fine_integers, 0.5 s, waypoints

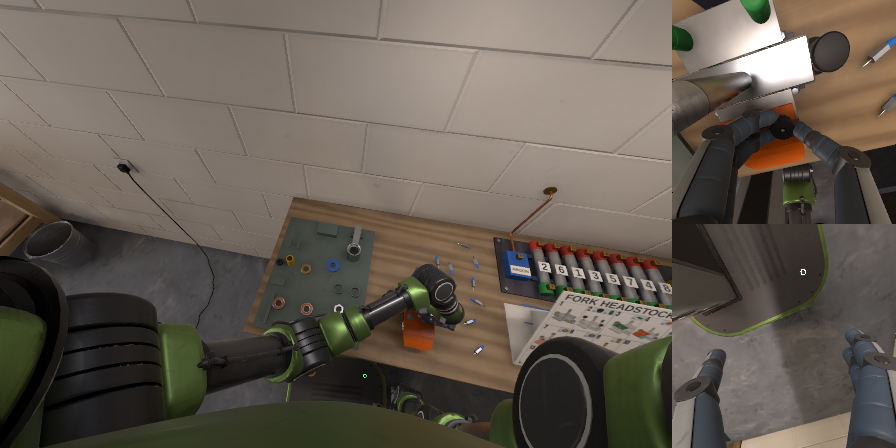R 32 -207 537, 8 -3 -100, 95 -29 9, 126, tips 0 -75 146, 12 74 147, -12 74 147. L 297 -278 901, 0 0 -100, -48 -88 0, 15, tips 0 17 144, 12 -15 146, -12 -15 146. Base. Camera 101 3 1726, 53 5 -84, 8 -100 0
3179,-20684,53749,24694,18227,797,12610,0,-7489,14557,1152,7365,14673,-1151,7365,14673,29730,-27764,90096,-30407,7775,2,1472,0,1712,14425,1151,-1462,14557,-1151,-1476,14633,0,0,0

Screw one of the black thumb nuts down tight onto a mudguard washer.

3168,-20676,53747,24696,18225,808,12610,0,-7483,14560,1152,7360,14675,-1152,7360,14675,29866,-27395,91233,-30505,7553,-8,2009,0,2086,14452,1151,-1835,14601,-1152,-1804,14656,-26,-7,-4
